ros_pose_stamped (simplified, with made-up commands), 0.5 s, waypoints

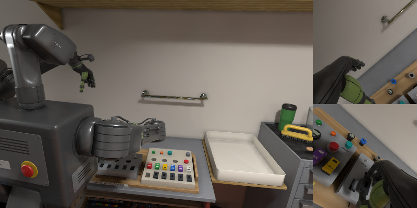R 376 37 89, 0 0 -100, 99 12 0, 23, tips 17 22 106, 17 74 107, 6 45 62, -10 43 56, -22 42 51. L 529 150 427, 0 0 -100, -100 0 0, 96, tips 15 12 123, 21 -106 124, 4 -106 125, -13 -107 122, -28 -104 102. Base. Camera -393 -434 681, 93 20 -31, 22 -98 3
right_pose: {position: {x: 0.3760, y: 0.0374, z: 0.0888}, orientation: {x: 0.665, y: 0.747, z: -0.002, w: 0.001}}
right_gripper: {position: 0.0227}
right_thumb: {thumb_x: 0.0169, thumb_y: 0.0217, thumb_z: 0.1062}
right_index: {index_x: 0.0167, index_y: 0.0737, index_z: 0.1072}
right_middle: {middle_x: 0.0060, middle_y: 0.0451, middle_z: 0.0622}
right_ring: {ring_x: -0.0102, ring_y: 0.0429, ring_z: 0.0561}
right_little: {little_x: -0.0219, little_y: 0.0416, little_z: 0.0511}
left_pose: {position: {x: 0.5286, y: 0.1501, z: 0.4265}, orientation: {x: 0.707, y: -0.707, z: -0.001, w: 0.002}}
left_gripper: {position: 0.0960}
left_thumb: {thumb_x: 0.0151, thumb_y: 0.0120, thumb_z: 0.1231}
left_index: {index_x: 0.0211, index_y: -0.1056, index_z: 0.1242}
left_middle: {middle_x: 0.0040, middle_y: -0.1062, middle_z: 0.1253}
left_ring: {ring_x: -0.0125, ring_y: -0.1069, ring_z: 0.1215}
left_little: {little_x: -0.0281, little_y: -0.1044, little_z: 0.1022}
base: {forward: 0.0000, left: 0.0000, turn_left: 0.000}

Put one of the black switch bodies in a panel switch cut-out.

right_pose: {position: {x: 0.3751, y: 0.0547, z: 0.0863}, orientation: {x: 0.664, y: 0.747, z: 0.001, w: 0.001}}
right_gripper: {position: 0.0077}
right_thumb: {thumb_x: 0.0174, thumb_y: 0.0291, thumb_z: 0.1042}
right_index: {index_x: 0.0177, index_y: 0.0663, index_z: 0.1052}
right_middle: {middle_x: 0.0060, middle_y: 0.0446, middle_z: 0.0626}
right_ring: {ring_x: -0.0106, ring_y: 0.0427, ring_z: 0.0554}
right_little: {little_x: -0.0215, little_y: 0.0415, little_z: 0.0511}
left_pose: {position: {x: 0.5283, y: 0.1496, z: 0.4269}, orientation: {x: 0.707, y: -0.707, z: 0.000, w: 0.001}}
